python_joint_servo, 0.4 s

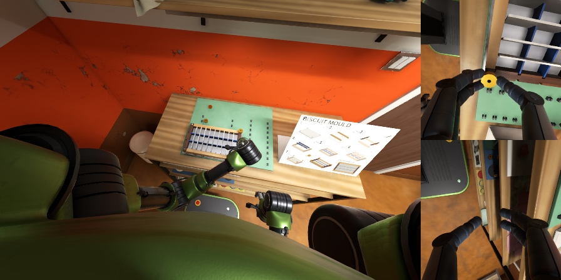R joints 0 -48 140 0 -109 0, 188 -222 830, 38 0 -93, 93 0 38, 31, tips 0 -25 145, 12 23 147, -12 23 146. L joints -53 6 111 -32 -91 -132, 390 -93 894, 0 0 -100, 100 6 0, 18, tips 0 17 145, 12 -19 146, -12 -18 147. Torso joints 628. Base. Camera 94 10 1614, 45 8 -89, 18 -98 0
right.servo_j([-0.005, -0.841, 2.441, -0.001, -1.910, 0.005])
right.gripper.move(0.031)
right.move_thumb(0.000, -0.025, 0.145)
right.move_index(0.012, 0.023, 0.147)
right.move_middle(-0.012, 0.023, 0.146)
left.servo_j([-0.924, 0.097, 1.931, -0.565, -1.591, -2.297])
left.gripper.move(0.018)
left.move_thumb(0.000, 0.017, 0.145)
left.move_index(0.012, -0.019, 0.146)
left.move_middle(-0.012, -0.018, 0.147)
torso.move(0.628)
base.move(0.000, 0.000, 0.000)

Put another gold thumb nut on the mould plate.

right.move_index(0.012, 0.024, 0.147)
right.move_middle(-0.012, 0.024, 0.147)
left.servo_j([-0.926, 0.098, 1.939, -0.566, -1.598, -2.300])
left.gripper.move(0.004)
left.move_thumb(0.000, 0.007, 0.142)
left.move_index(0.012, -0.011, 0.143)
left.move_middle(-0.012, -0.009, 0.144)
